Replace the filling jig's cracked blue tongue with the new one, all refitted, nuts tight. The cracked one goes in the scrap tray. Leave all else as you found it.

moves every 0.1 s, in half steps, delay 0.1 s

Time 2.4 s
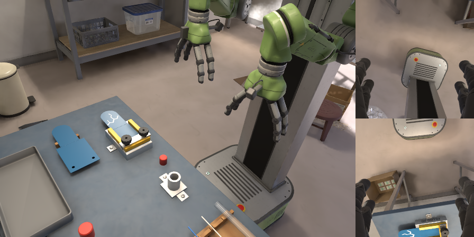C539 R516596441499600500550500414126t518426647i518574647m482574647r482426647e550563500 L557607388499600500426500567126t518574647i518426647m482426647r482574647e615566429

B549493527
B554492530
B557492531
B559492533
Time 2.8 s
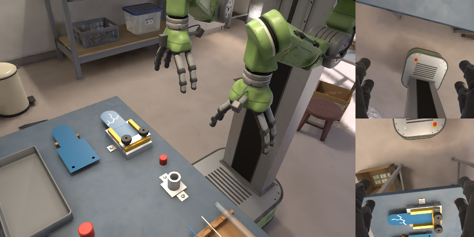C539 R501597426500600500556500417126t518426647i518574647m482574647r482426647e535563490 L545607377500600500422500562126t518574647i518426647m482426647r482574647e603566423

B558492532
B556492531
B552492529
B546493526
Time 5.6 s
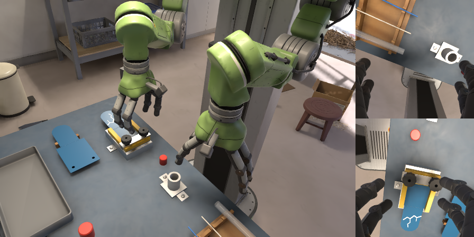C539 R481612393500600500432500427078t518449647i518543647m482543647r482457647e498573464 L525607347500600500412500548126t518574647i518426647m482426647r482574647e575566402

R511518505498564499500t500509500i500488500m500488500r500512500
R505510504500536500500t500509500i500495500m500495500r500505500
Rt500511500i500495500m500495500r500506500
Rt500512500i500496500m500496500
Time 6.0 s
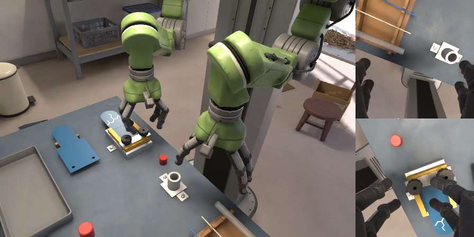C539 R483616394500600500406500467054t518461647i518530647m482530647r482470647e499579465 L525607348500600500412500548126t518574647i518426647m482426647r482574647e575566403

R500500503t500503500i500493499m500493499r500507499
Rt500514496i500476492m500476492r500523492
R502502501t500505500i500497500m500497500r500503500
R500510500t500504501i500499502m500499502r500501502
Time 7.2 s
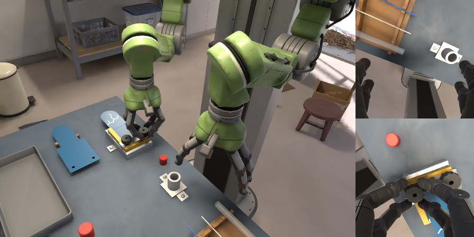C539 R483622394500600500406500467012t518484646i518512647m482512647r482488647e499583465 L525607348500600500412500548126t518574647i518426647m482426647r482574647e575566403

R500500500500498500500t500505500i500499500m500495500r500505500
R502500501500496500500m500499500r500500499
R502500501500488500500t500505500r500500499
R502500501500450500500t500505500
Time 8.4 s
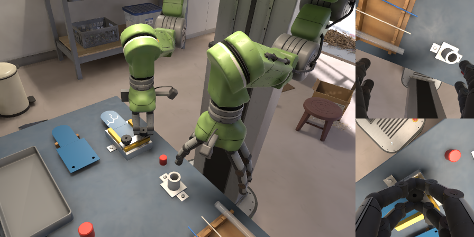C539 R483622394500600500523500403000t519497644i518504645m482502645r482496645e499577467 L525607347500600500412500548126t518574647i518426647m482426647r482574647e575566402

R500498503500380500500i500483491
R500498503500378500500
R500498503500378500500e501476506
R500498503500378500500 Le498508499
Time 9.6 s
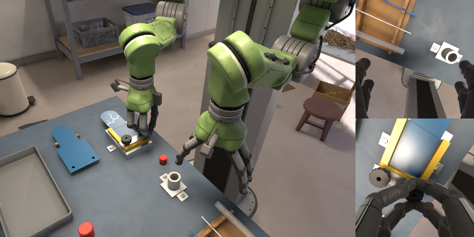C539 R483622394500600500526500597000t519498644i518504645m482501645r482495646e499568469 L525607348500600500412500548126t518574647i518426647m482426647r482574647e574567402

R500498500500378500500
R500498500500378500500
R500498500500378500500
R500496500500378500500
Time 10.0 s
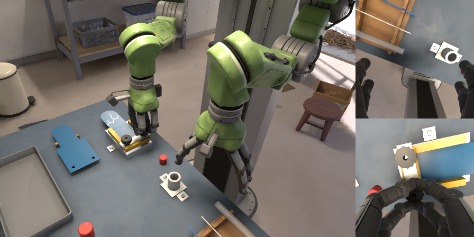C539 R483622394500600500442500582000t519498644i518504645m482501645r482495646e499567469 L525607348500600500412500548126t518574647i518426647m482426647r482574647e574567402

R502498501500378500500
R502498501499378502500
R502498501499386502500
R502498501500428500500
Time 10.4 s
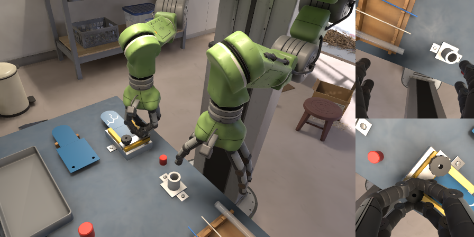C539 R483622394500600500400500507000t519498644i518504645m482501645r482495646e499563469 L525607348500600500412500548126t518574647i518426647m482426647r482574647e574567402

hold
hold
Rt499504498i500488495m500489495r500513494
Ri500489495
Rt499500499i500494497m500495497r500507496e500508500
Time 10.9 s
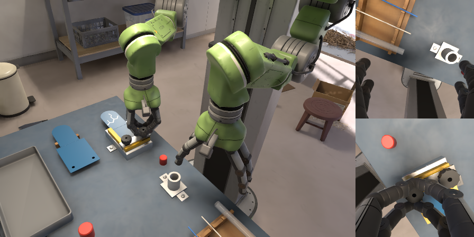C539 R483622394500600500403500475000t519497644i518504646m482501645r482495646e499561469 L525607348500600500412500548126t518574647i518426647m482426647r482574647e575567402

R502498501500510500500t499493501i500504499m500506500r500497499
R502498501500550500500t499488502i500510501m500513501r500490501
R502498501498594499500t499488502i500511501m500514501r500489501
R502498501498616499500t500491502i500511502m500513502r500489502
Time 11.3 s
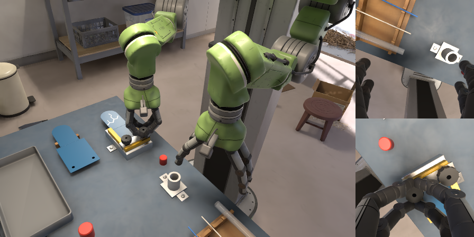C539 R483622394500600500401500490001t519491645i518507645m482506645r482493645e499563469 L525607347500600500412500548126t518574647i518426647m482426647r482574647e574567402

R502500501500622500500t500498501m500506501r500493501
R500500503500622500500i500501500m500501500r500498500
R499500502500622500500r500501500
R500498500500622500500m500498500
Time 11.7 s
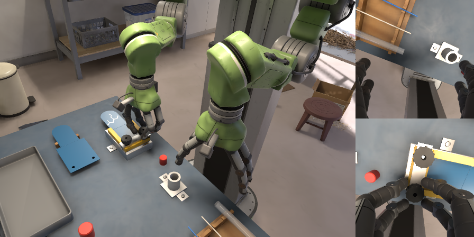C539 R483622394500600499436501577017t518484647i518517647m482517647r482483647e499569469 L525607348500600500412500548126t518574647i518426647m482426647r482574647e574567402

R502498501500622500500t500500499i500499500
R502500501500622500500m500499500
R502500501500622500500
R502500501500622500500
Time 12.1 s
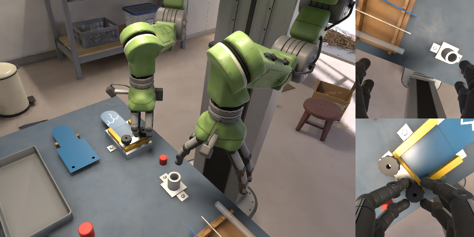C539 R483621394500600499508501600016t518484646i518516647m482516647r482484647e499573468 L525607348500600500412500548126t518574647i518426647m482426647r482574647e574567402

R500500503500622500500
R499500502500622500500
R500498500500622500500
R500498500498622499500
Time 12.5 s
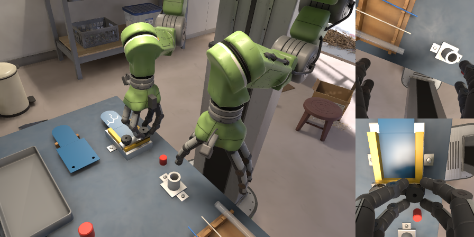C539 R483622394499600500588501547016t518484646i518516647m482515647r482484647e499578467 L525607348500600500412500548126t518574647i518426647m482426647r482574647e574567402

R502500501498622499500
R502500501501622498500
R502498501501622498500e499504494
R500498500500622500500e500496500
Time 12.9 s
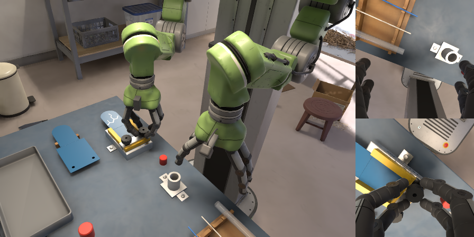C539 R483621394500600500592500461016t518484646i518516647m482515647r482484647e499582465 L525607348500600500412500548126t518574647i518426647m482426647r482574647e574567402

R500500503500622500500e500496503
R500500503498622499500e500500503
R500498503498622499500
R502498501500622500500e500504500
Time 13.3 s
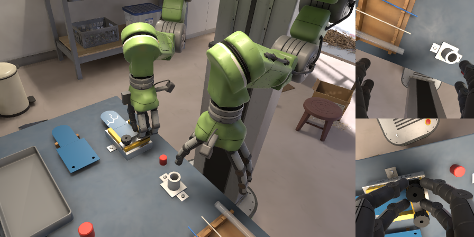C539 R483621394500600500538500407016t518484646i518516647m482515647r482484647e499581466 L525607348500600500412500548126t518574647i518426647m482426647r482574647e575567402

R500500500500622500500e500496500
R500500500500622500500
R500500503500622500500
R502498501500622500500
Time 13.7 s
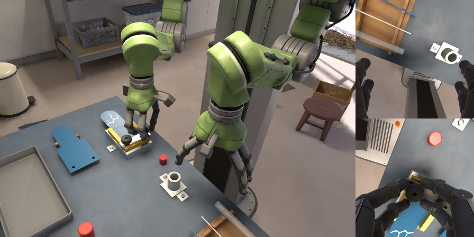C539 R483621394500600500452500412016t518484646i518516647m482515647r482484647e499582465 L525607348500600500412500548126t518574647i518426647m482426647r482574647e575566402

R502498501498614499500
R500498500498572499500
R500500503500526500500
R500500503
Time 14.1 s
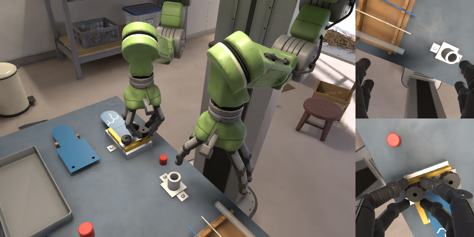C539 R483621394500600500405500469016t518484646i518516647m482515646r482484647e498586464 L525607347500600500412500548126t518574647i518426647m482426647r482574647e575566402

hold
Rt500502500i500497500m500497500r500503500
Rt500504500i500495500m500495500r500505500
Rt500504500i500495500r500505500
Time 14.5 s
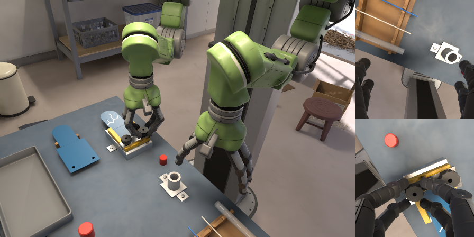C539 R483621394500600500405500470013t518485646i518514647m482514647r482485647e498586464 L525607348500600500412500548126t518574647i518426647m482426647r482574647e575566402

R502498501500498500500t500504500i500495500m500495500r500505500
Rt500504500i500495500m500495500r500505500
R502500501500498500500t500504500i500495500m500495500r500505500
R500500503500490500500t500504500i500495500m500495500r500505500
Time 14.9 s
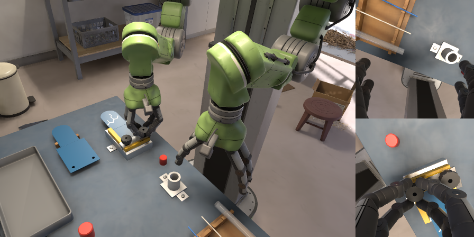C539 R483621394500600500405500469003t518490646i518509647m482509647r482491647e498586464 L525607348500600500412500548126t518574647i518426647m482426647r482574647e575566402

R500500503500448500500t500505500i500499499r500501499
R502500501500406500500t500502499i500495498m500496498r500504498
R500500500500384500500t500505497i500488495m500490495r500511495
R499500502500378500500t500509495i500481491m500484491r500518491
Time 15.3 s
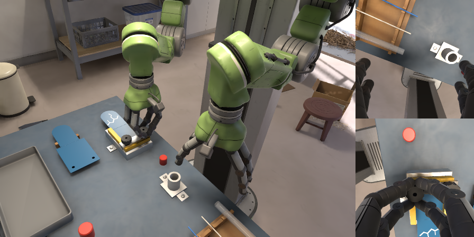C539 R483621394500600500428500430000t519493646i518508647m482506647r482492647e499584465 L525607347500600500412500548126t518574647i518426647m482426647r482574647e575566402

R500498503500378500500t500512494i500479489m500480489r500521489
R502498501499378502500m500481490
R502498501499378502500
R500498503500378500500
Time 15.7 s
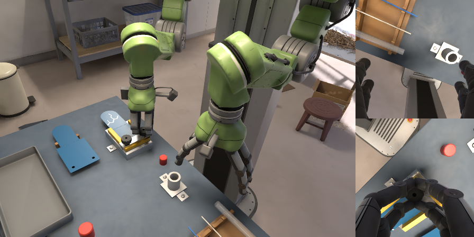C539 R483621394500600500509500400000t519495645i518506646m482505646r482494646e499581466 L525607347500600500412500548126t518574647i518426647m482426647r482574647e575566402

R500498503500378500500
R500498503500378500500
R500498503502378501500
R500498503502378501500
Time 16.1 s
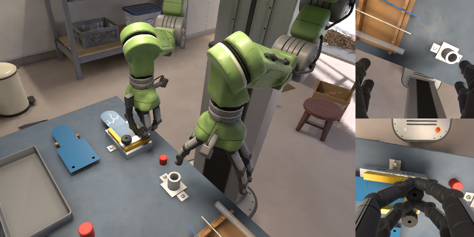C539 R483621394500600500583500444000t519495645i518506646m482505646r482494646e499577467 L525607347500600500412500548126t518574647i518426647m482426647r482574647e575566402

R500498503500378500500
R499498502500378500500
R499498502500378500500
R500498503499378502500
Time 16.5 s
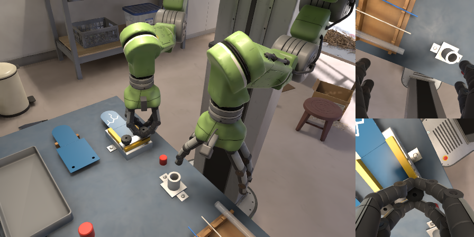C539 R483621394500600501596500529000t519495645i518506646m482505646r482494646e499573467 L525607347500600500412500548126t518574647i518426647m482426647r482574647e575566402

R500498503499378502500
R499498502500380500500
R499498502500378500500e500494500
R500498500500378500500
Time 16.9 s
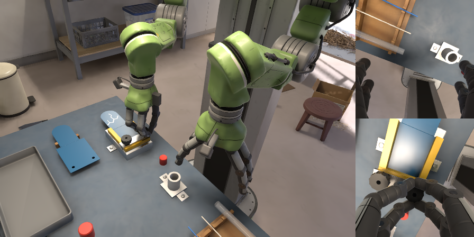C539 R483621394500600500538500592000t519495645i518506646m482505646r482494646e499569468 L525607347500600500412500548126t518574647i518426647m482426647r482574647e575566402

R500498500500378500500e500498500
R500498500500378500500e500500500
R500498500500378500500e500502500
R502498501500378500500e500500500
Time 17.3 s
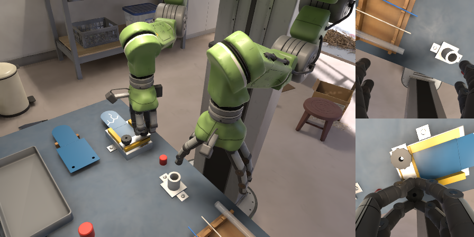C539 R483621394500600500452500588000t519495645i518506646m482505646r482494646e499569468 L525607348500600500412500548126t518574647i518426647m482426647r482574647e575567402

R502498501500378500500e500500500
R502498501500378500500
R502498501500378500500e500494500
R502498501500386500500e500500500
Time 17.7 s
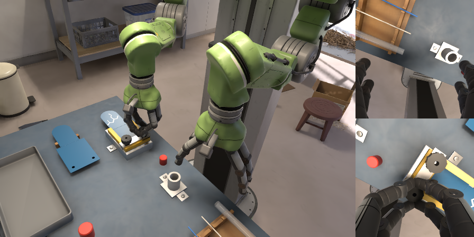C539 R483621394500600500400500507000t519495645i518506646m482505646r482494646e499568468 L525607348500600500412500548126t518574647i518426647m482426647r482574647e574567402

R502498501500428500500
R502498501500472500500
hold
hold
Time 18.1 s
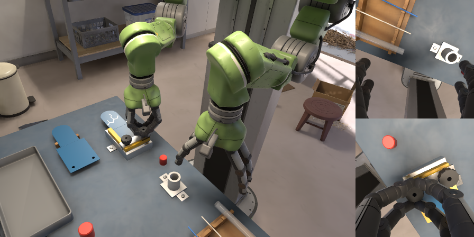C539 R483621394500600500403500475000t519495645i518506646m482505646r482494646e499568468 L525607348500600500412500548126t518574647i518426647m482426647r482574647e574567402

hold
hold
hold
R502496501
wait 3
R502496501500510500500t499506497i500487493m500488494r500513493
R502496501500552500500t499497500i500500498m500501499r500501498
R502498501500594500500t500491501i500509500m500509500r500492500
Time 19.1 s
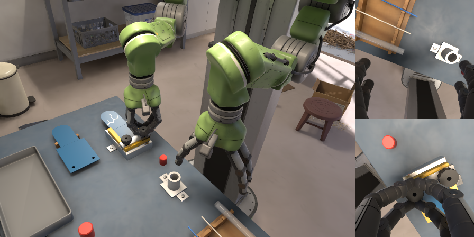C539 R483621394500600500403500478000t519494645i518506646m482505646r482494646e499568468 L525607348500600500412500548126t518574647i518426647m482426647r482574647e574567402

R502498501499616502500t500491501i500510501m500509501r500491501
R502498501499622502500i500511502m500508501r500490502
R502500501498622499500m500504500r500492501
R502500501498622499500i500502500r500498500
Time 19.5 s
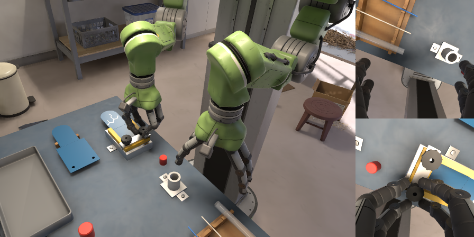C539 R483621394499600500415500552014t519485647i518514647m482514647r482486647e499572468 L525607348500600500412500548126t518574647i518426647m482426647r482574647e575567402

R500500500500622500500i500499500
R500500500500622500500
R500500503500622500500r500501500
R500500503500622500500
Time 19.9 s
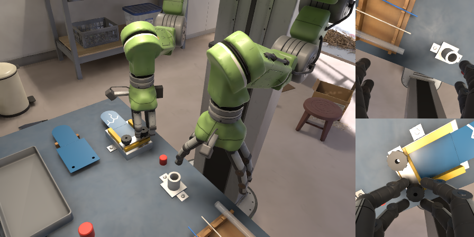C539 R483621393500600499486501599016t519484647i518516647m482516646r482484647e499577467 L525607348500600500412500548126t518574647i518426647m482426647r482574647e574567402

R502500501500622500500
R502500501500622500500
R502500501500622500500e500504497
R500500500498622499500e500496500
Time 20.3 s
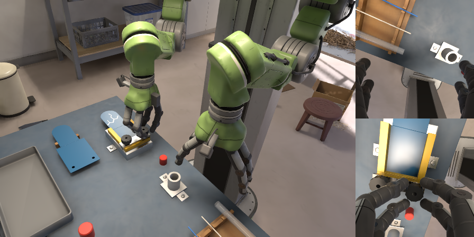C539 R483621394499600500568501573016t519484647i518516647m482516646r482484647e499581466 L525607348500600500412500548126t518574647i518426647m482426647r482574647e574567402

R500500500498622499500
R500500503500622500500e500504497
R502498501500622500500
R502500501500622500500
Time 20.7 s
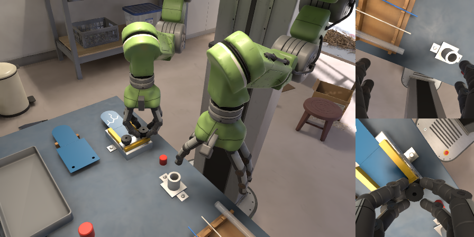C539 R483621394499600500600501493016t519484647i518516647m482516646r482484647e499582465 L525607348500600500412500548126t518574647i518426647m482426647r482574647e575567402

R502500501498622499500
R499500502498622499500
R499500502500622500500
R502500501500622500500
